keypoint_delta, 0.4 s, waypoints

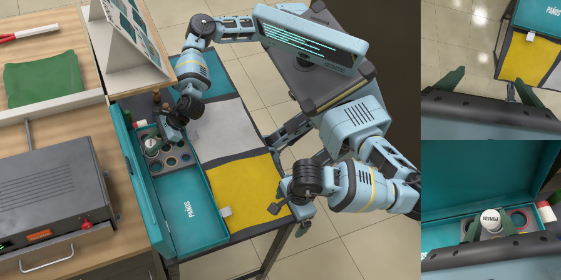R -153 1202 783, -66 71 -27, -38 0 93, 39. L 266 1049 467, 0 100 0, -35 0 94, 110. Base. Camera 1278, 4 83 56, 100 -5 0

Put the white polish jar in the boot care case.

R498510501498500505502501497 L500500500 B500500500
